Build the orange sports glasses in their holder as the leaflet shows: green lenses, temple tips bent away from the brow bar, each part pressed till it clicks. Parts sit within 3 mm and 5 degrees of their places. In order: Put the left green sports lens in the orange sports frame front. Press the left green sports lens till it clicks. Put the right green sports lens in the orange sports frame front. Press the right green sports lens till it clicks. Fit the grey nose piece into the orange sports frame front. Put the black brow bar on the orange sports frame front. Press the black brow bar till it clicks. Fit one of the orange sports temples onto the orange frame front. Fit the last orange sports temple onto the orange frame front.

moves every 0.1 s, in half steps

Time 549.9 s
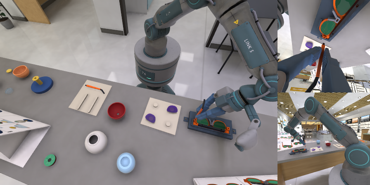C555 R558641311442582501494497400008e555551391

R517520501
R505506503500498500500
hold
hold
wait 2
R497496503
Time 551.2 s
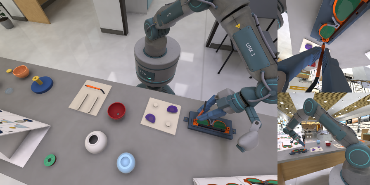C555 R559643311442582501495497400008e557553389

R500506504
R501504503
R500504504
R498506504
R499508502
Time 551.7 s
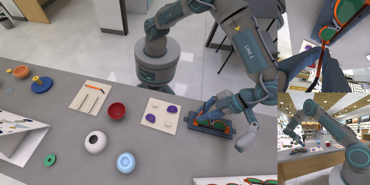C555 R559645312442582502495498400008e557554388

R499512502
R501512503
hold
hold
R501502503
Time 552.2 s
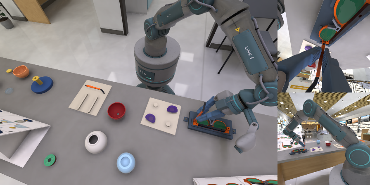C555 R559645312441581502494498400008e557555388

R500492504
R498490504
R498492504497502497500
R498498504
R498502504
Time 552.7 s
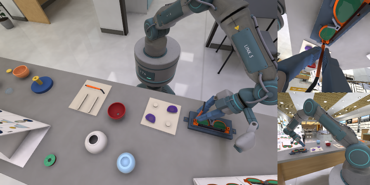C555 R559645312443582502494497400008e557553389

R498508504
R498512504
R501512503
hold
hold
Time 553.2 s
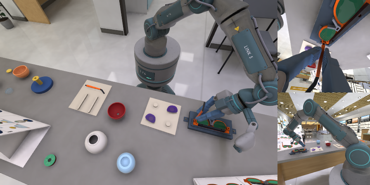C555 R559645312442582502494497400008e557554388

R498502504
R498492504
R501490503
hold
R501498503
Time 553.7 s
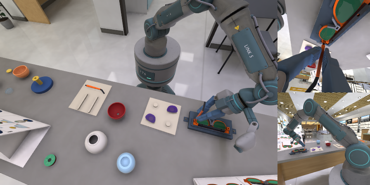C555 R559645312443582502494498400008e557553389

R501504503
R501510503
R499514502
R499516502
hold
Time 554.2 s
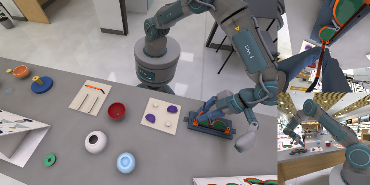C555 R560645312442582501494497400008e557554388

hold
R498504504
R498496504
R497494503
R497494503
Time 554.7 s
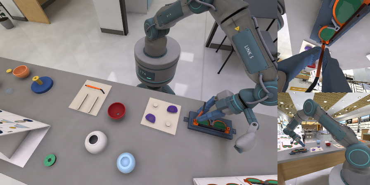C555 R559645312443582502494498400008e557554388

R498496504
R498502504
R499510502
R499512502
R501512503
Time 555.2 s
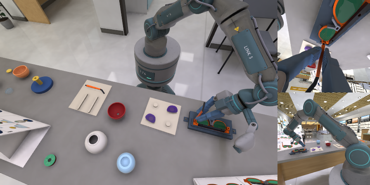C555 R559645312443582502494498400008e557554388

hold
hold
R499502502
R499492502
R500490504
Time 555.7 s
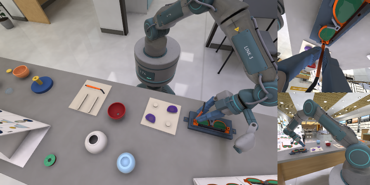C555 R559645311443582502494498400008e557554388

R501492507
R501498507
R500504504
R499510502
R499514502
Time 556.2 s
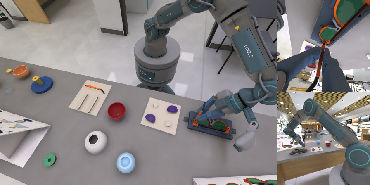C555 R559645312443582502494498400008e557553389

hold
hold
R499504502
R498494504
R495494502
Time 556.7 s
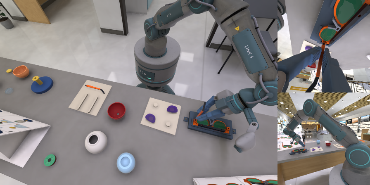C555 R559645312443582502494498400008e557554389

R493494501499502497500
R495498502
R498502504498500499500
R500510504
R501514503
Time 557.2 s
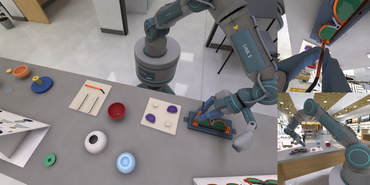C555 R558645312444583501493497400008e556553389

R501516503
hold
hold
R501504503
R501494503
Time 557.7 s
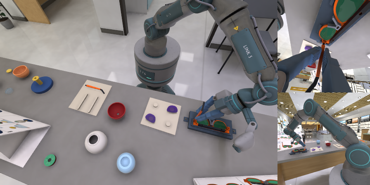C555 R559645312443582502493497400008e557554388

R504492502
R504494502
R504498502
R501504503
R500510504
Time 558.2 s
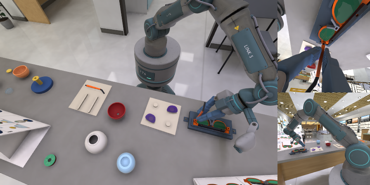C555 R560645311444583501493497400008e557553389

R498514504
R498516504
hold
hold
R498504504
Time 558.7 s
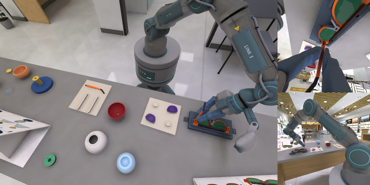C555 R560645311443582501493497400008e557554388

R498496504
R496494505
R494494504500502500500
R494498504
R497504503
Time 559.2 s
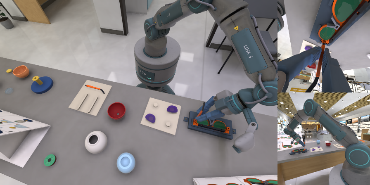C555 R559645311444583502492497400008e556553388

R498508504
R501514503
R499512502
hold
hold
